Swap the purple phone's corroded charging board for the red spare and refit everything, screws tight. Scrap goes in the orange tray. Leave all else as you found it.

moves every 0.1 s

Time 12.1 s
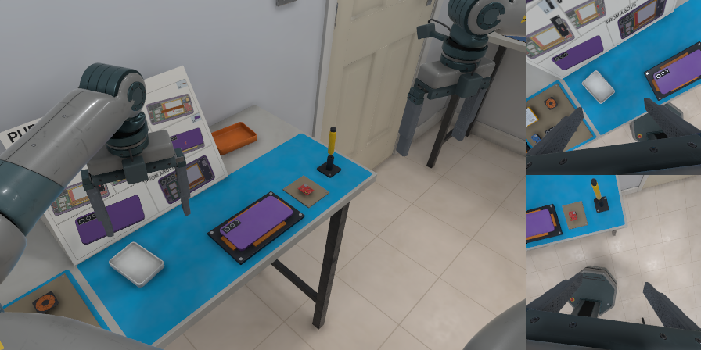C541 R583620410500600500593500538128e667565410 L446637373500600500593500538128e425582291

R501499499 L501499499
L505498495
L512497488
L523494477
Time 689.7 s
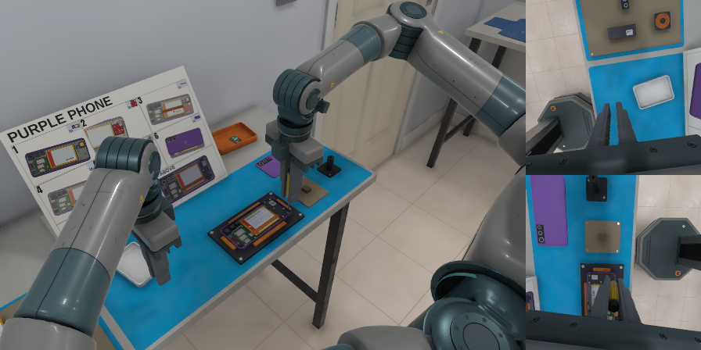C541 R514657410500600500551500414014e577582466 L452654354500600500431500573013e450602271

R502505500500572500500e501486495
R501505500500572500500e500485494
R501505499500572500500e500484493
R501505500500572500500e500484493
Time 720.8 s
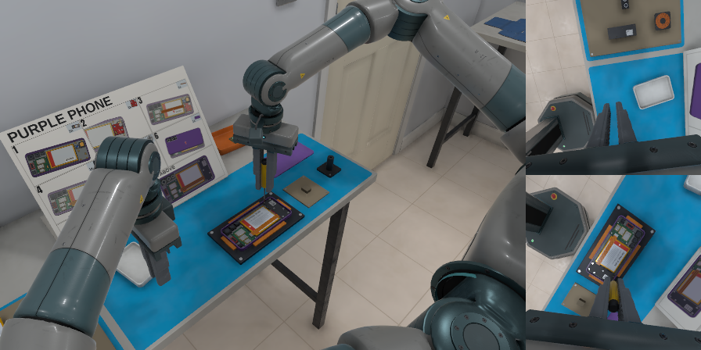C541 R499657418499600500411500545014e573567455 L452654354500600500431500573013e450602271

hold
hold
hold
hold
R502501500500500500500
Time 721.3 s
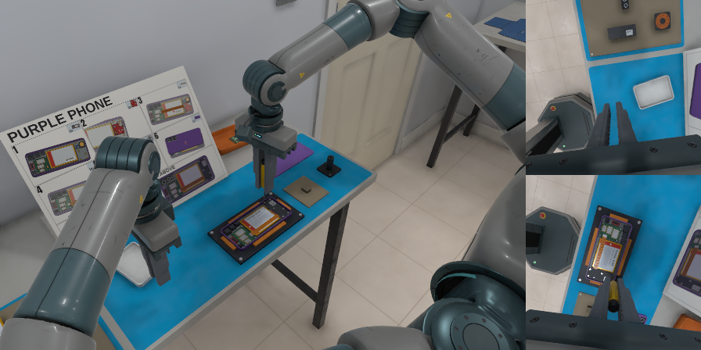C541 R499657418499600500420500560014e573565454 L452654354500600500431500573013e450602271

R502497500500495500500
R502496500501474500500
R502496500501451500500
R502497500500435500500
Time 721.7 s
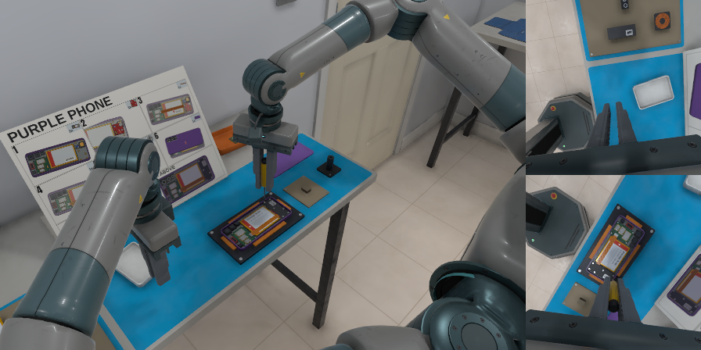C541 R500656418500600500404500527014e573567455 L452654355500600500431500573013e450602271

R502499500500429500500
R502499500500427500500
R502500500500426500500
R502499500500427500500
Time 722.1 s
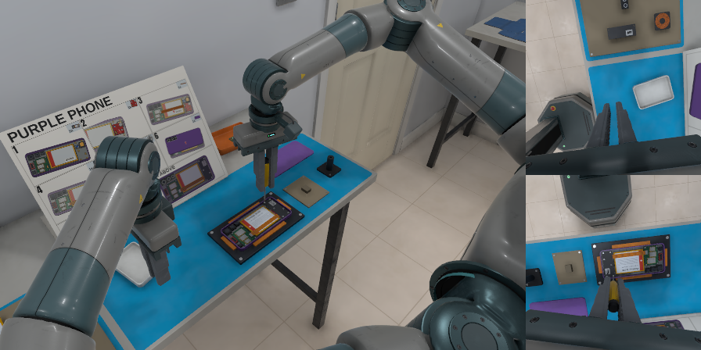C541 R500656418500600500418500443014e573575460 L452654355500600500431500573013e450602271

R501499501500429500500e498518507
R501499501500430500500
R501500501500430500500
R501500500500430500500
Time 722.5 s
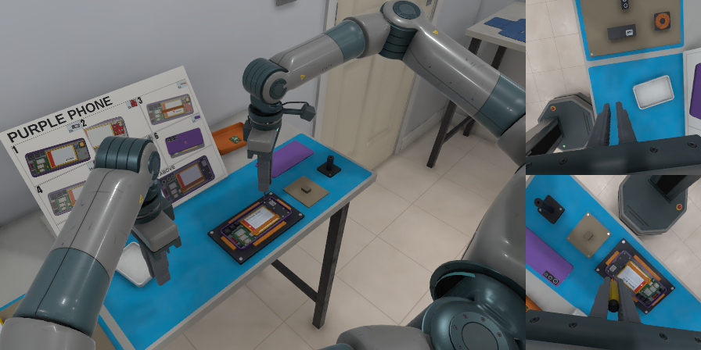C541 R500656418500600500489500401014e572581462 L452654354500600500431500573013e450601271

R502500500500430500500
R502499500500430500500
R501499500500430500500e499512503
R501499500500430500500
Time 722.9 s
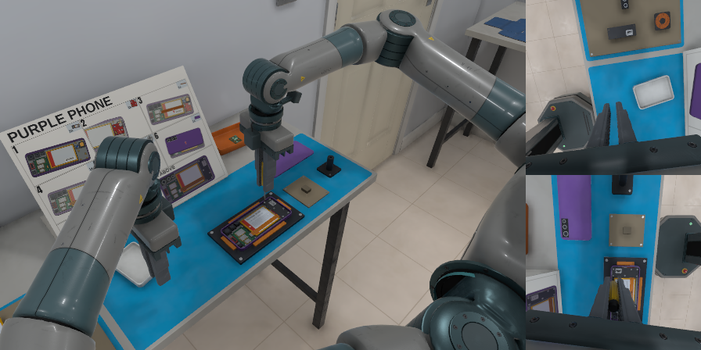C541 R500656418500600500567500426014e572586464 L452654355500600500431500573013e450601271

R501499500500430500500
R501500500500430500500
R501500500500430500500
R501500500500430500500
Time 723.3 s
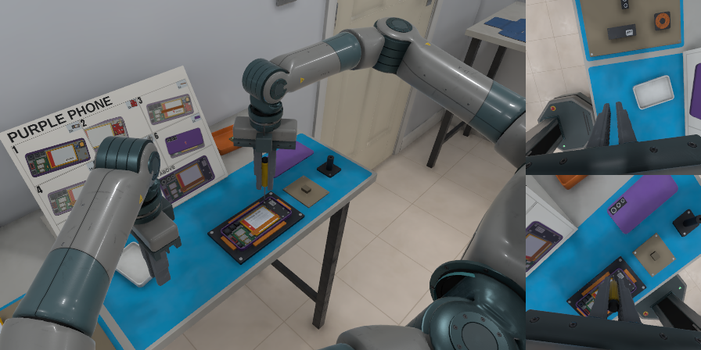C541 R500657418500600500600500502014e571590464 L452654355500600500431500573013e450601271

R501499500500430500500
R501499500500430500500e496509499
R501499500501430500500
R501499500501430501500
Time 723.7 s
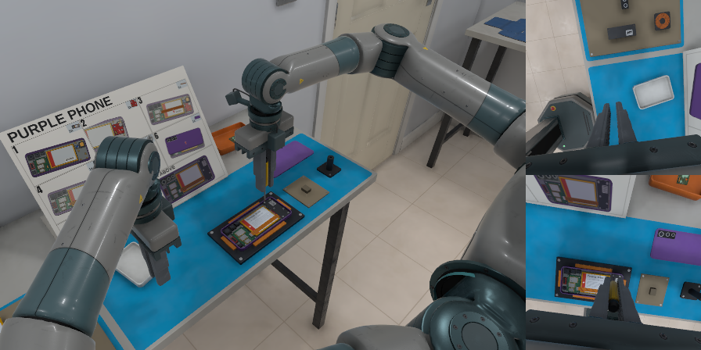C541 R499656418500600500565500576014e571594465 L452654355500600500431500573013e450601271

R501499499500430500500
R502500499500435500500
R501505499500455500500
R501508500501483500500e498504499
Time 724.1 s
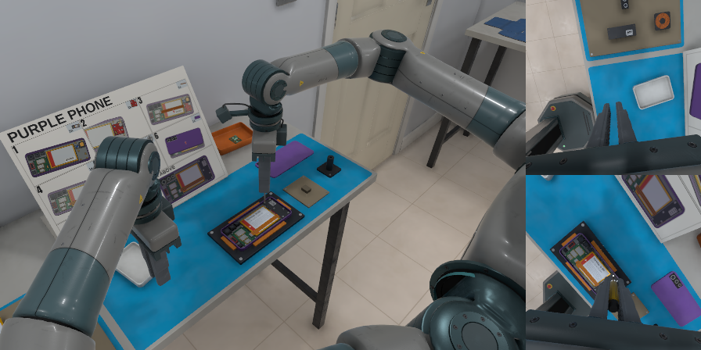C541 R499657418500600500502500600014e570597465 L452654355500600500431500573013e450601271

R501506500500519500500e501487498
R501506500500547500500e503481498
R501506501500564500500e503483498
R502506501500570500500
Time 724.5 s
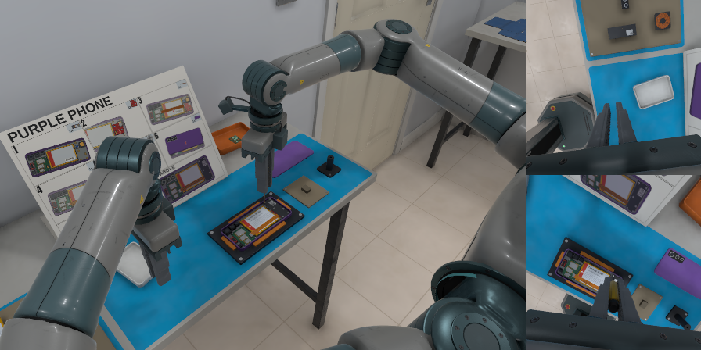C541 R499657418500600500552500586014e571591464 L452654354500600500431500573013e450602271

R502506501500572500500
R502506501500572500500
R502506501500572500500
R502506500500572500500e501490498
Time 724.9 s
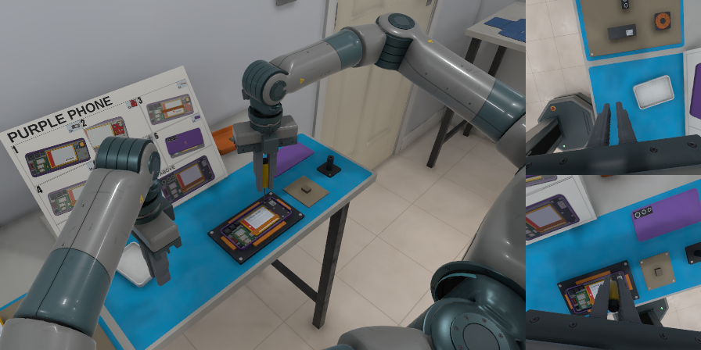C541 R499657418500600500599500517014e571588464 L452654354500600500431500573013e450602271

R502506500500572500500e501489497
R502506500500571500500e501488497
R502506500500571500500e501490497
R502506500500571500500e500489496
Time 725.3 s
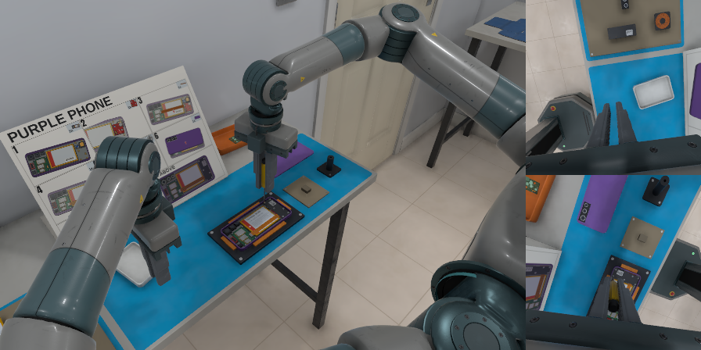C541 R500657418500600500578500437014e572583462 L452654354500600500431500573013e450601271

R502506500500572500500e500489495
R502506500500572500500e499488494
R502506500500572500500e500487494
R502506500500572500500
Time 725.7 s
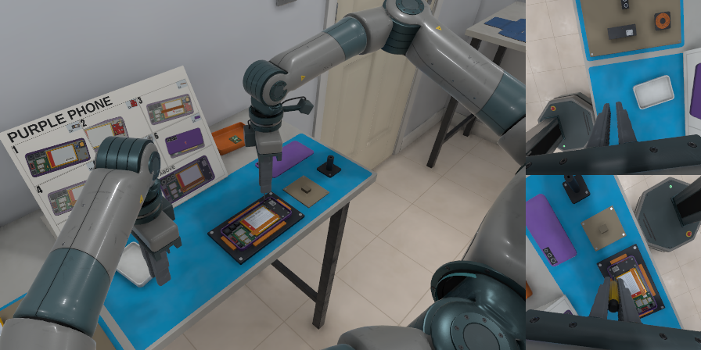C541 R500657418500600500504500400014e573577461 L452654354500600500431500573013e450602271

R501506500500572500500
R501506499500573500500
R501506500500574500500
R501506500500575500500e499481488
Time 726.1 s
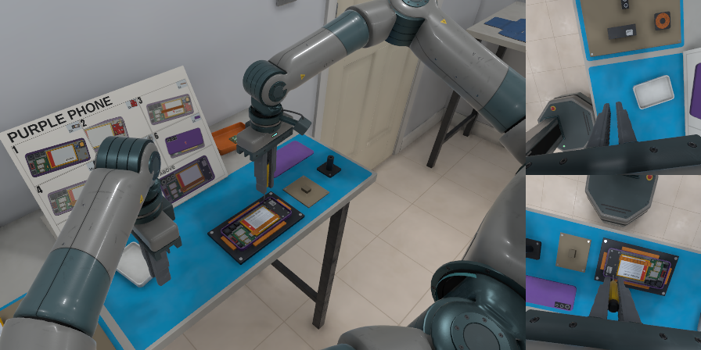C541 R500657418500600500426500433014e573571458 L452654354500600500431500573013e450602271

R501506500500575500500
R501506500500575500500
R501505500500575500500
R501505500500576500500
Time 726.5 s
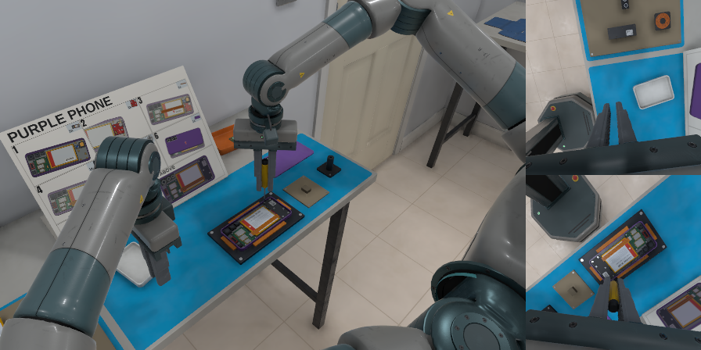C541 R500657418500600500401500516014e573563453 L452654354500600500431500573013e450602271

R501505500500566500500
R501505500500543500500
hold
R501505500500507500500
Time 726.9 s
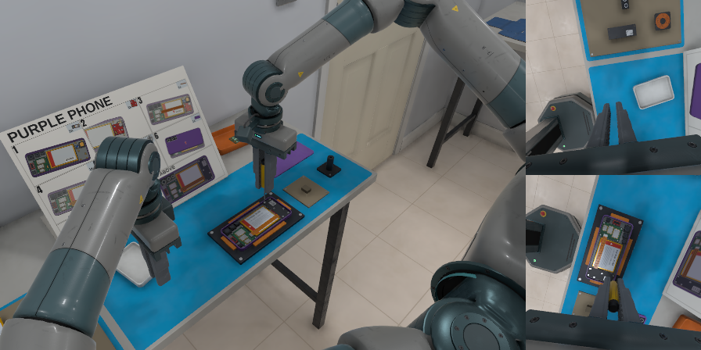C541 R499657418500600500420500559014e572558448 L452654354500600500431500573013e450602271

hold
hold
hold
R502501500500500501500
R502497500500495501500
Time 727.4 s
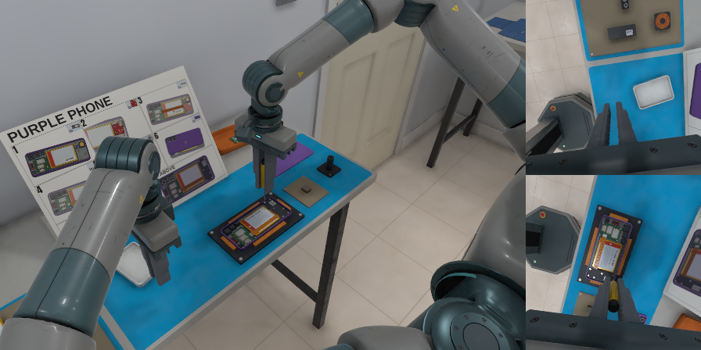C541 R499657418500600501420499560014e572558448 L452654354500600500431500573013e450602271

R502496500500474500500
R502496500500451500500
R502498500500434500500
R502499500500428500500
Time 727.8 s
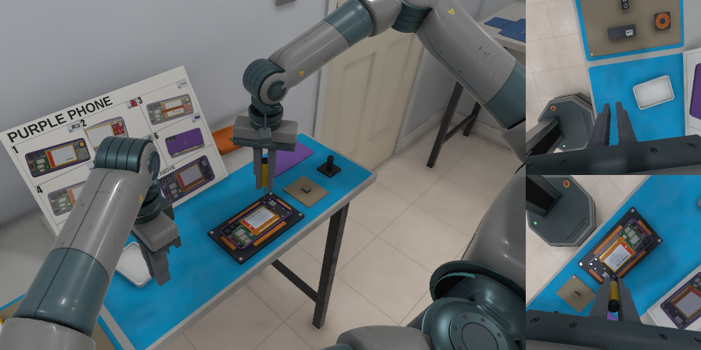C541 R500656418500600500400500506014e573562452 L452654354500600500431500573013e450601271

R502499500500427500500e498524515
R502499500500427500500
R502499501500427500500
R502500501500427500500
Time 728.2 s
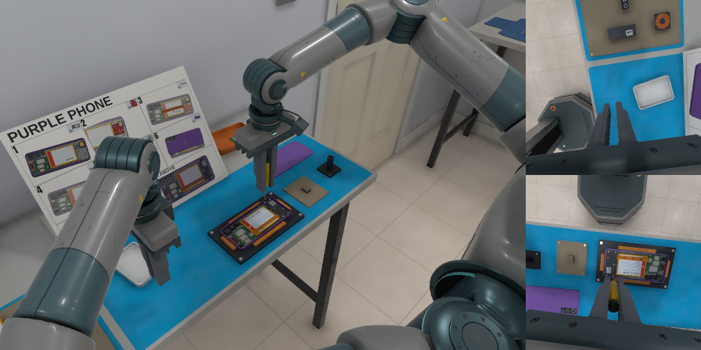C541 R500656418500600500432500426014e573570457 L452654354500600500431500573013e450601271

R501500501500426500500
R501500500500427500500e497520507
R501499500500428500500
R501499500500429500500
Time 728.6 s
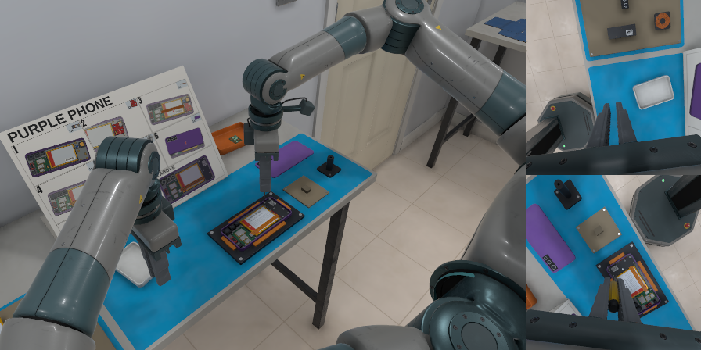C541 R500656418500600500514500401014e573577460 L452654354500600500431500573013e450602271

R501499500500429500500
R501500501500430500500
R501500500500430500500e498515504
R501500500500430500500
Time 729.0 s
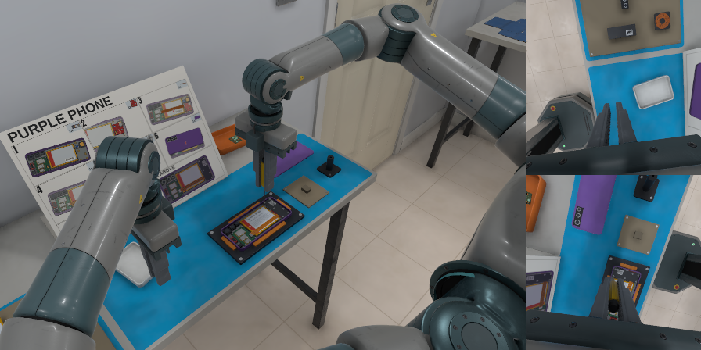C541 R500657418500600500584500445014e572583463 L452654355500600500431500573013e450602271

R502499500500430500500
R501499500500430500500
R501499500500430500500
R501499500500430500500e497512501
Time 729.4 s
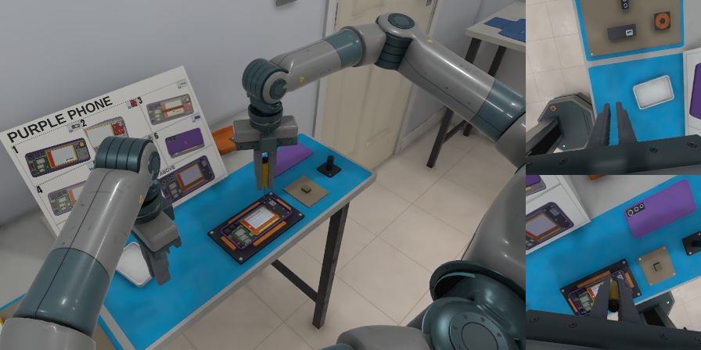C541 R500657418500600500596500527014e572588464 L452654355500600500431500573013e450602271

R501499500501430500500
R501499499501430500500
R501500499500430500500
R501500499500430500500
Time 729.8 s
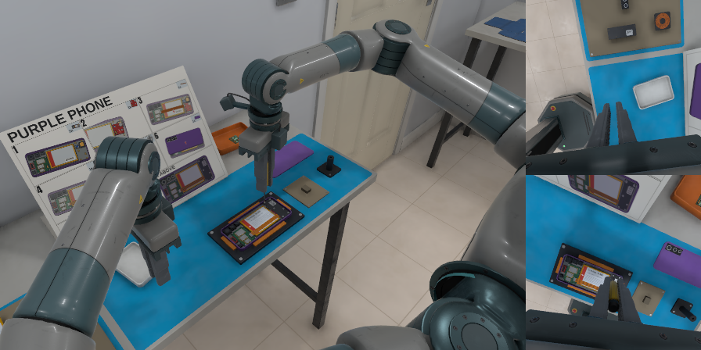C541 R499657418500600500543500590014e571592464 L452654354500600500431500573013e450602271

R501501500500438500500
R502505500500460500500
R501507500500490500500e499504500
R502506500500526500500
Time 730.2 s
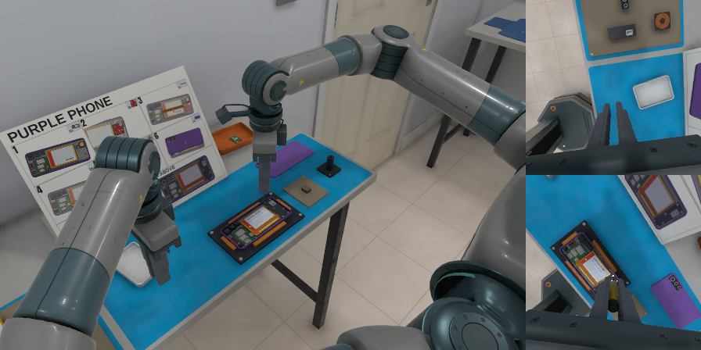C541 R499657418500600500504500600014e571595465 L452654354500600500431500573013e450602271

R502506500500552500500
R502506500500566500500
R502506500500570500500
R502506500499571500500e501493499
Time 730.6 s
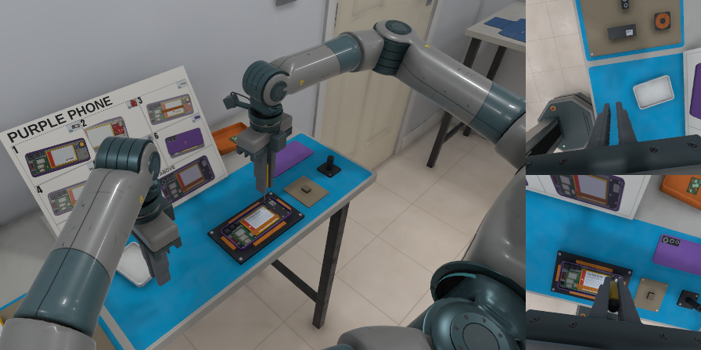C541 R499657418500600501572500570014e571592464 L452654354500600500431500573013e450602271

R502506500499572500500
R502506500499572500500
R502506500500572500500
R502506500500571500500
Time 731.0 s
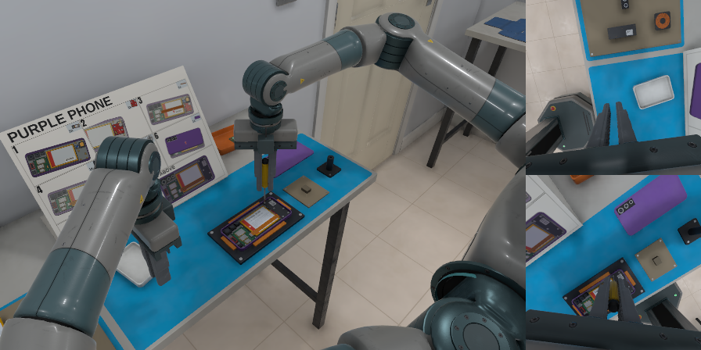C541 R500657418500600500600500491014e571588464 L452654354500600500431500573013e450602271

R502506500500571501500e501490498
R502506500500571501500e501489497
R502506500500572501500e501489497
R501506500500572500500e500490496
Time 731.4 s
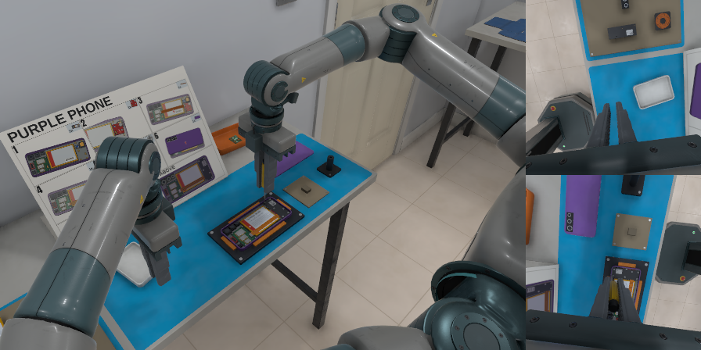C541 R500657418499600500559501420014e572583463 L452654354500600500431500573013e450602271

R501506500500572500500e499489495
R501506500500572500500e499488494
R501506500500572501500e500487494
R501506500500572501500e500486493
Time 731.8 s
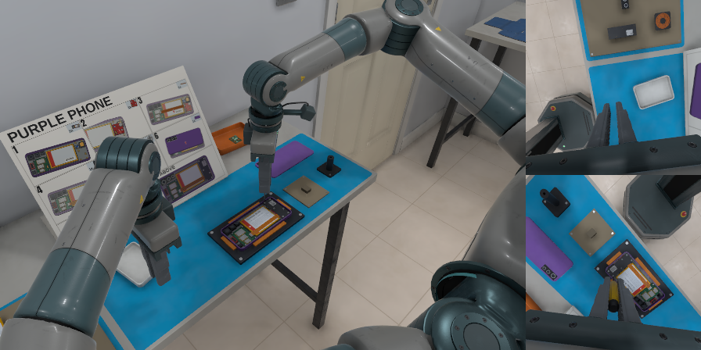C541 R500657418500600500478500402014e572578461 L452654354500600500431500573013e450602271

R501506500500571501500e500486493
R501506500500572500500e499485491
R501506500500573500500e498484490
R501506500500575500500e498483489
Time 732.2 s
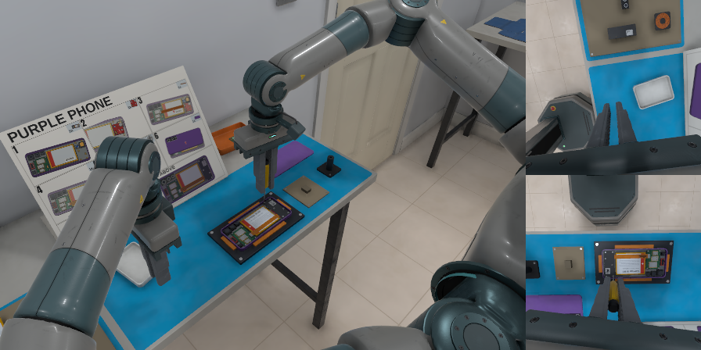C541 R500657418500600500412500453014e573571458 L452654354500600500431500573013e450602271

R501506500500575500500e498482487
R501506500500575500500e498481486
R501506500500575500500e497481484
R501506501500564500500e497484486
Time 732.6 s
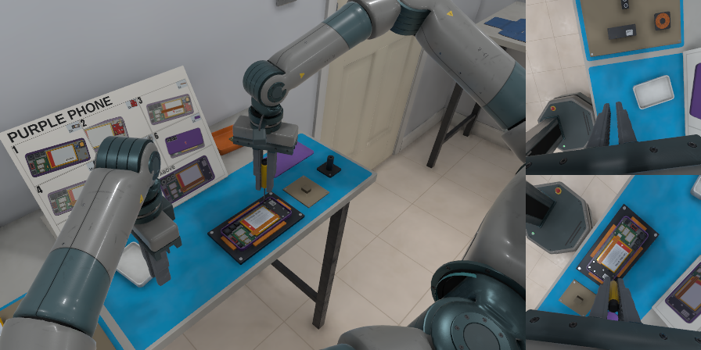C541 R499657418499600500408499539014e573564453 L452654354500600500431500573013e450601271

R501506501500541500500
hold
hold
hold
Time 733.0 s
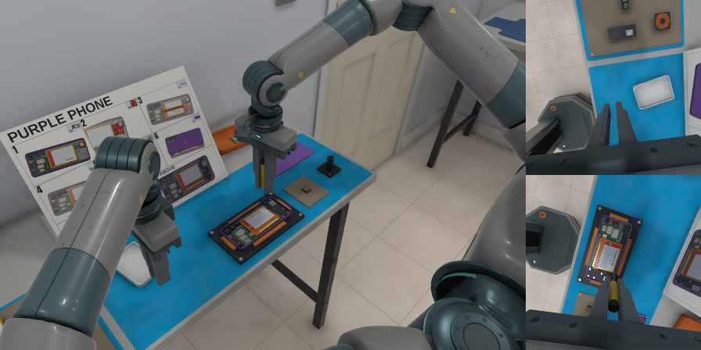C541 R499657418500600500420500560014e573560450 L452654354500600500431500573013e450601271

hold
R502501500500500500500
R502497500500495500500
R502496500500474500500
R502496500500451500500
R502497500500435500500
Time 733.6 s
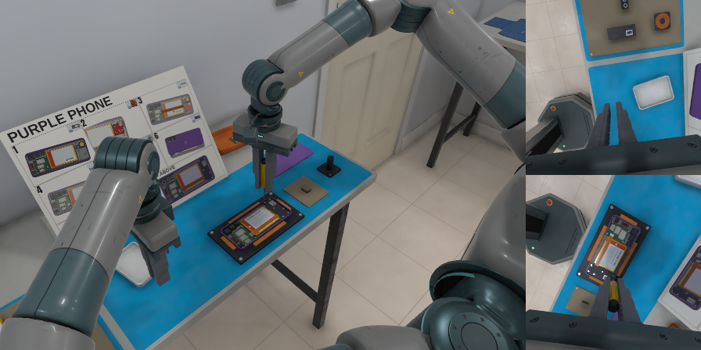C541 R499657418500600500407500537014e573562452 L452654355500600500431500573013e450601271

R502498500500429500500
R502499500500427500500
R502500500500426500500
R502500500500426500500e498522510
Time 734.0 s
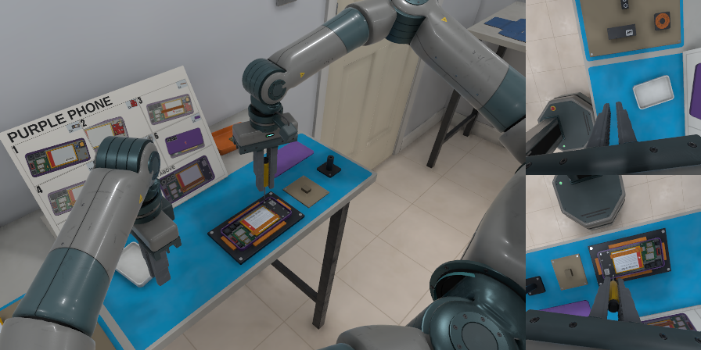C541 R500656418500600500412500452014e573571458 L452654355500600500431500573013e450601271

R502500500500427500500
R501499501500428500500
R501499501500429500500
R501500501500430500500
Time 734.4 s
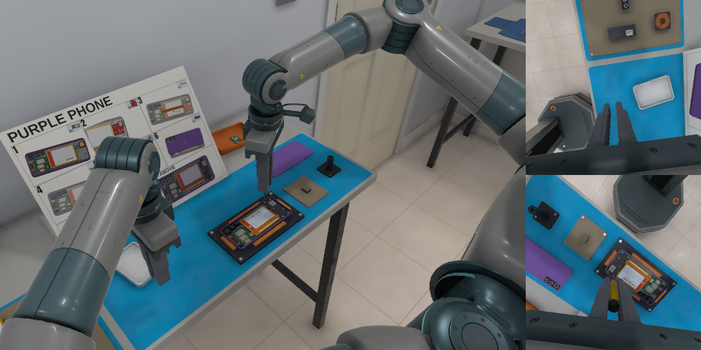C541 R500656418500600500481500402014e573577461 L452654354500600500431500573013e450602271

R502500500500430500500e498517506
R502500500500430500500
R501499500500430500500
R501499500500430500500
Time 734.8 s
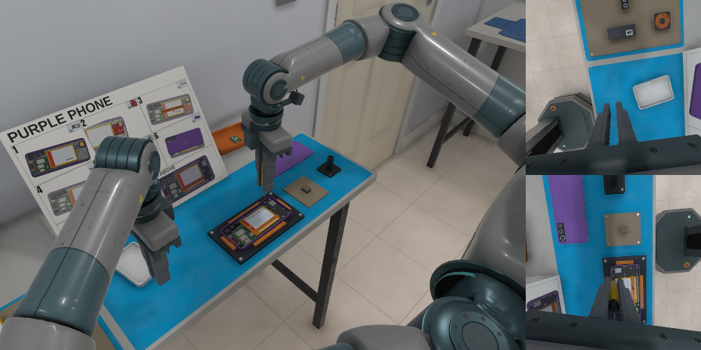C541 R500657418500600500561500421014e572583463 L452654355500600500431500573013e450601271

R501499500500430500500
R501500500500430500500e498513502
R501500500500430500500
R501499500500430500500
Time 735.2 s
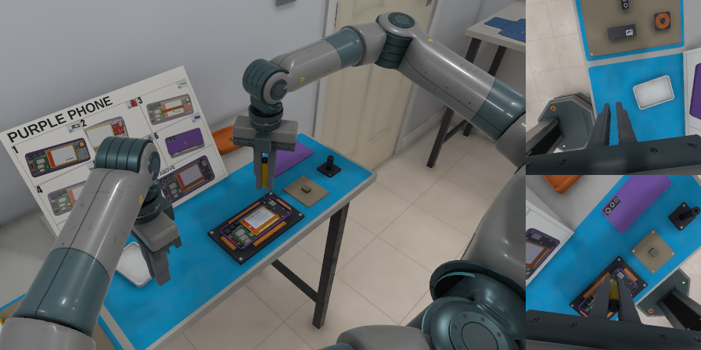C541 R500657418500600500600500493014e572588464 L452654354500600500431500573013e450602271

R501499500500430500500
R501499500500430500500
R501500500501430500500e497510500
R501499500501429500500
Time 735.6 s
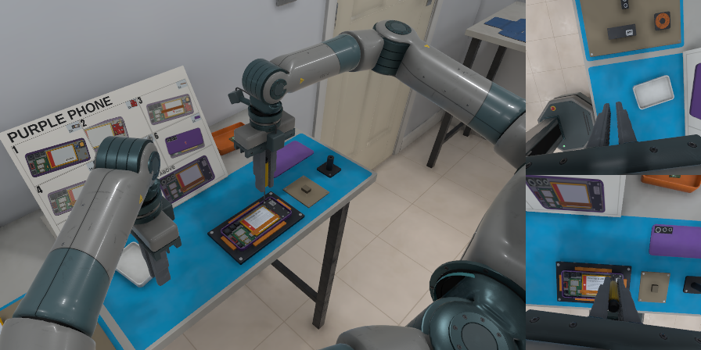C541 R499657418500600500571500570014e571592465 L452654355500600500431500573013e450602271

R501499499501429500500
R501501499500437500500
R501505500500458500500
R502508500500487500500
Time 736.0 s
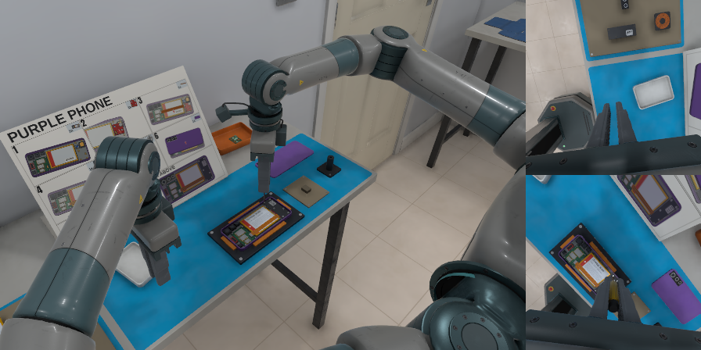C541 R499657418500600500504500600014e570595465 L452654354500600500431500573013e450602271

R502506500500522500500
R502506500500549500500
R502506500500565500500e500495499
R502506500499571500500e502493500
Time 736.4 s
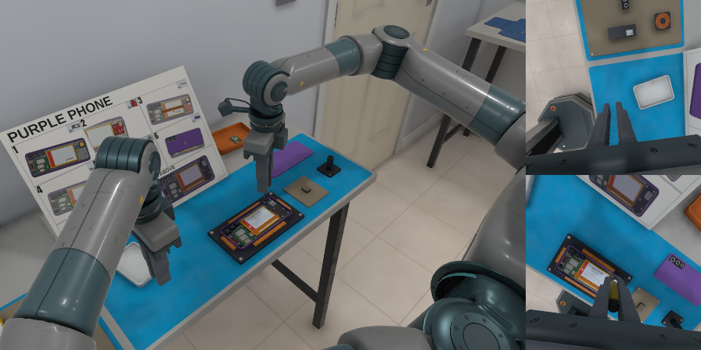C541 R499657418499600501544500590014e571594465 L452654354500600500431500573013e450602271

R502506500499572500500e501492499
R502506500499572500500
R502506500499571500500
R502506500500571500500
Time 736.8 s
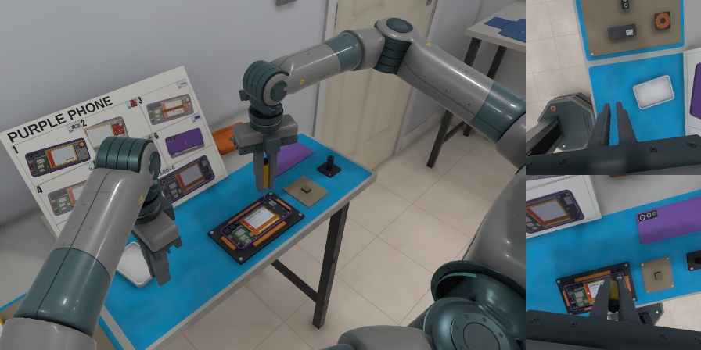C541 R500657418500600500597500525014e571590464 L452654354500600500431500573013e450602271

R502506500500571500500
R501506500500572500500
R501506500499572501500e501490498
R501506500500572501500
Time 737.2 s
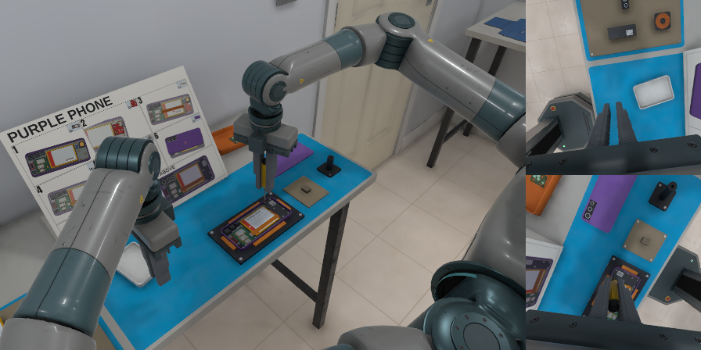C541 R500657418500600500583500444014e571587463 L452654354500600500431500573013e450602271

R501506500500572501500
R501506500500572501500
R501506500500572501500
R501506500500571501500e500488495
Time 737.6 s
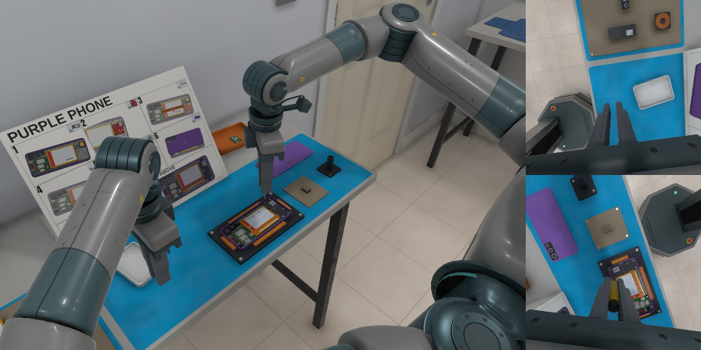C541 R500657418500600500512500401014e572582462 L452654354500600500431500573013e450601271

R501506500500571501500e500486494
R501506500500571500500e500485493
R501506500500572500500
R501506500500574500500
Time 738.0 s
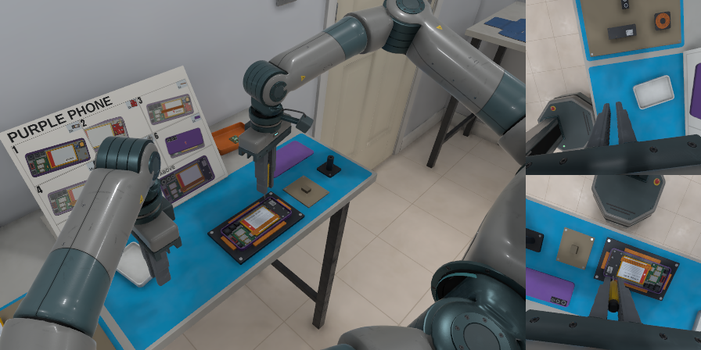C541 R500657418500600500434500425014e573576460 L452654354500600500431500573013e450602271

R501506500500575500500
R501506500500575500500
R501506500500575500500
R501506501500575500500e497480485
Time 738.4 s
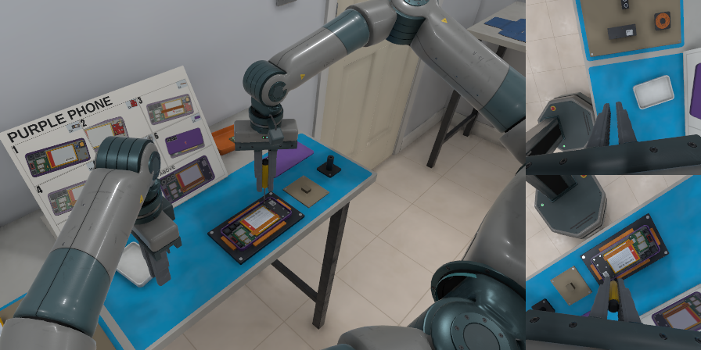C541 R500657418499600500400499505014e573569457 L452654354500600500431500573013e450602271

R501506501500566500500
R501506501500543500500
hold
hold
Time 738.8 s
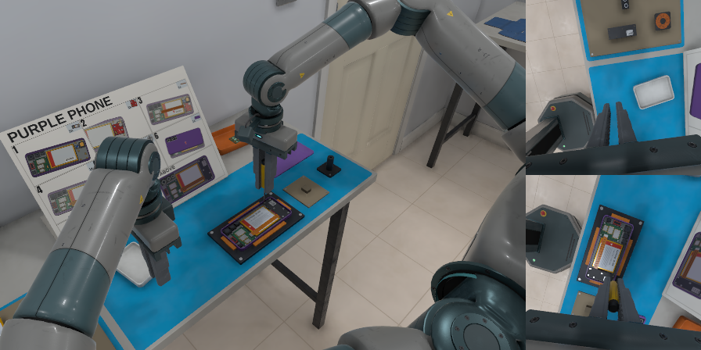C541 R499657418499600500419500559014e573564453 L452654354500600500431500573013e450602271

hold
hold
R502501500
R502497500501496500500
R502496500501475500500
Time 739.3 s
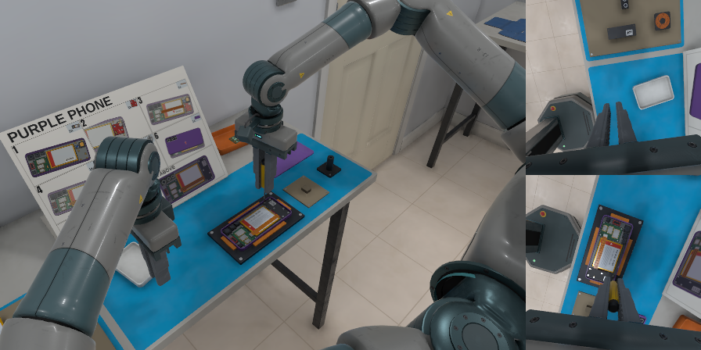C541 R499657418500600500418500557014e573563453 L452654355500600500431500573013e450602271

R502496500500451500500
R502497500500434500500
R502498500500428500500
R502499500500427500500
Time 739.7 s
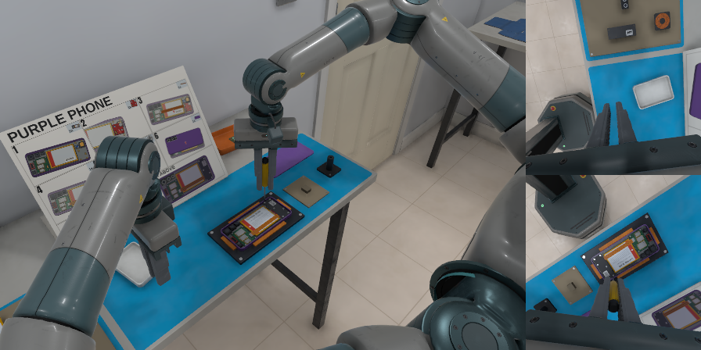C541 R500656418500600500401500484014e573569457 L452654355500600500431500573013e450601271

R502500500500427500500
R501500500500428500500
R501500501501429500500
R501499501500430500500e498517506
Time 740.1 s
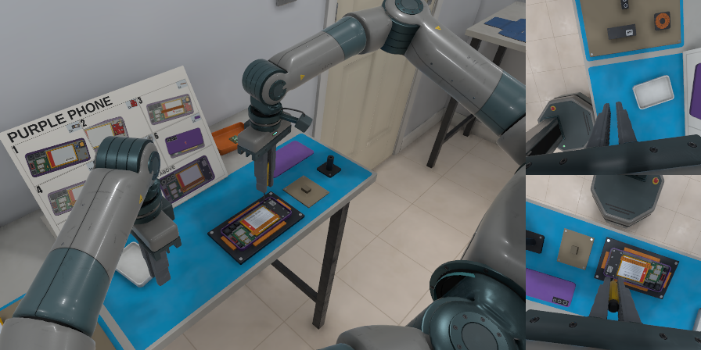C541 R500657418500600500449500414014e573577460 L452654355500600500431500573013e450601271

R502499500500430500500
R502499500500430500500
R502500500500430500500
R501500500500430500500
